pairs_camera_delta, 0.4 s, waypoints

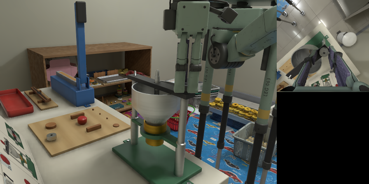R 94 -24 458, -1 95 32, -3 32 -95, 35. Camera 1158, 1 -95 -31

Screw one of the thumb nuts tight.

position x=+2 y=+1 z=-2 rotation rx=+0.2 ry=+0.3 rz=+0.1 grip=-1
